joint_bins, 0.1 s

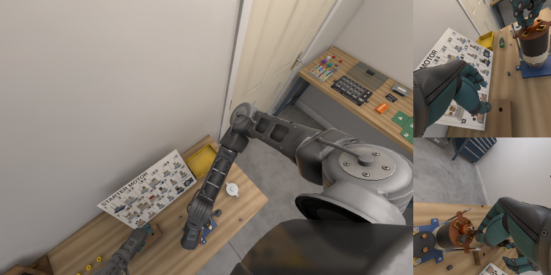R joints 54 23 -118 107 38 -26 -23, 202 70 212, 24 17 -96, -55 84 1, 0, tips 16 35 124, 17 55 125, 7 45 63, -10 43 56. L joints -4 48 -37 99 -111 41 124, 341 210 173, 0 0 -100, -34 94 0, 38, tips 15 -20 124, 23 -73 125, 6 -73 125, -10 -40 66. Torso joints 744. Base. Camera 200 -46 1027, 28 -32 -90, -75 -66 0

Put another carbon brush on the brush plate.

128 128 128 128 128 128 128 0 128 128 128 128 128 128 128 128 128 128 128 128 128 128 128 128 128 128 128 100 128 128 128 128 128 128 128 128 128 128 128 128 128 128 128 128
